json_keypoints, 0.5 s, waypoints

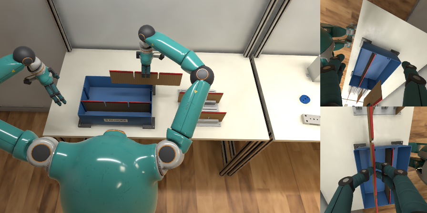R 495 -127 224, -11 2 -99, -99 0 11, 0, tips 0 -7 144, 12 7 146, -12 7 146. L 360 259 261, 7 -20 -98, 94 34 0, 126, tips 0 75 145, 12 -74 147, -12 -74 147. Base. Camera -249 -166 1150, 51 -3 -86, 1 -100 4
{"right": {"points": [507.6, -129.5, 343.2, 504.5, -127.0, 222.8, 484.7, -127.0, 225.0], "thumb": [0.0, -6.6, 144.3], "index": [11.5, 7.1, 146.2], "middle": [-11.5, 7.3, 146.0]}, "left": {"points": [351.0, 282.8, 377.9, 428.3, 284.3, 260.6, 291.1, 234.1, 260.6], "thumb": [0.0, 75.1, 145.4], "index": [11.5, -74.0, 146.5], "middle": [-11.5, -74.1, 146.5]}, "base": [0.0, 0.0, 0.000]}

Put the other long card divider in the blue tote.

{"right": {"points": [490.6, 18.6, 329.6, 486.7, 23.5, 209.3, 466.8, 23.4, 211.6], "thumb": [0.0, 14.8, 131.8], "index": [11.5, -12.8, 136.2], "middle": [-11.5, -12.7, 136.0]}, "left": {"points": [351.1, 283.0, 377.5, 428.4, 284.4, 260.2, 291.1, 234.2, 260.2]}, "base": [-0.1, -0.1, 0.000]}
